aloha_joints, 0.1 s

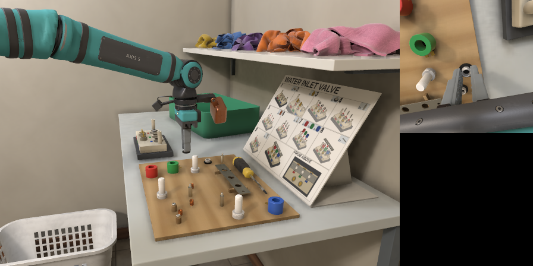R joints -8 16 90 0 73 27, 802 108 63, 0 0 -100, 32 95 0, 15. Camera 323 -680 376, 54 80 -28, 83 -56 -1
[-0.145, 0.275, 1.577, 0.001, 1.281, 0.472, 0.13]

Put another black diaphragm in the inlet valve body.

[-0.201, 0.275, 1.492, 0.000, 1.367, 0.527, 0.00]
